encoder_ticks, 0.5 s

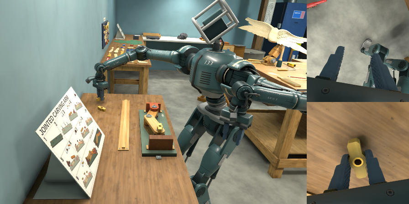R joints 93 52 -118 55 -73 71 -20, 542 -483 34, 0 0 -100, 34 -94 0, 25. L joints 101 104 -92 130 93 -99 -134, 270 422 157, 0 0 -100, 33 -94 0, 45. Torso joints 376. Base. Camera 957 973 631, -46 -80 -38, -88 47 6
3111,2637,707,2670,1215,2854,1820,25,3203,3232,998,3528,3111,926,521,45,376,0,0,2048

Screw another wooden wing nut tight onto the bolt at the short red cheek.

3251,2734,655,3064,1117,2861,1956,0,3204,3232,1000,3528,3113,923,522,45,374,0,0,2048
